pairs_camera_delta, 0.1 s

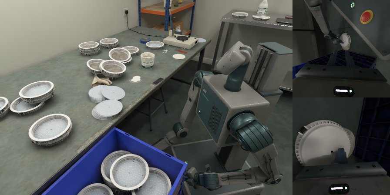R -60 663 1400, -17 98 10, -28 5 -96, 0. L 220 475 1076, -50 28 82, 51 86 2, 26. Camera 1412, -1 -81 -59

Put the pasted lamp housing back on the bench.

R: position x=-13 y=+13 z=-13 rotation rx=+0.0 ry=+0.0 rz=-0.1 | L: position x=+0 y=+0 z=+0 rotation rx=-0.1 ry=+0.1 rz=-0.1
